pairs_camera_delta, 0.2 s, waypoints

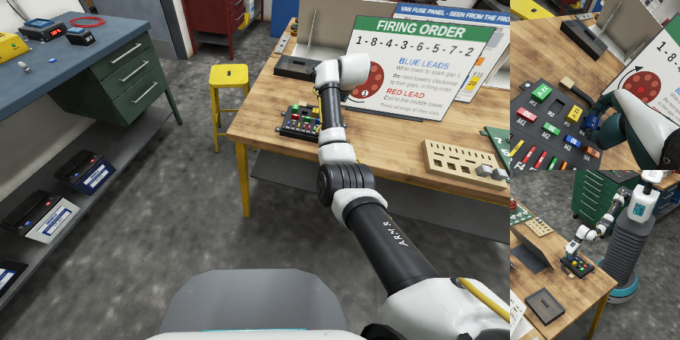R 268 -222 729, 0 61 79, 29 -76 58, 22, tips 15 28 124, 24 65 125, 7 65 125, -10 43 56, -22 42 51. Base. Camera 531, 0 -59 -81

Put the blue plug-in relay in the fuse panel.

position x=+0 y=+1 z=+0 rotation rx=-0.5 ry=+0.0 rz=+0.0 grip=-15 thumb thumb_x=+3 thumb_y=+28 thumb_z=-10 index index_x=-1 index_y=-12 index_z=-4 middle middle_x=-1 middle_y=-14 middle_z=-5 ring ring_x=+1 ring_y=-1 ring_z=+1 little little_x=+0 little_y=+0 little_z=+0 | base forward=-1 left=-1 turn_left=+0.0
